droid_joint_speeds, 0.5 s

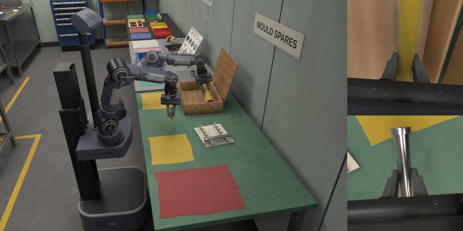R joints -22 20 -3 100 -19 69 -53, 426 -137 113, 0 0 -100, -98 17 0, 21. L joints -1 56 12 40 -32 76 -79, 697 202 82, 21 0 -98, 98 0 21, 24. Torso joints 407. Base. Camera 314 -1564 948, 8 86 -51, 99 -10 -2

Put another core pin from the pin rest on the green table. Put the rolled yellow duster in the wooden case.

[0.00, 0.00, 0.00, 0.00, 0.00, 0.00, 0.00, 1.00, -0.01, 0.12, 0.00, -0.17, 0.00, 0.04, -0.04, 0.88, 0.000, 0.000, 0.000, 0.000]
